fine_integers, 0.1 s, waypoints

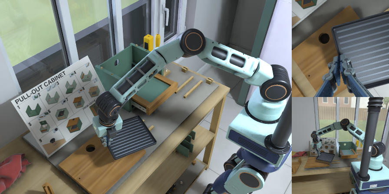R 466 478 158, 24 -7 -97, -37 -93 -2, 2. Base. Camera -154 956 1119, 47 -56 -68, -76 -64 0
46617,47823,15758,30385,-5800,3933,221,0,0,0

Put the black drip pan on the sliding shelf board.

48479,36310,16758,28250,-9857,2519,35,59,0,0
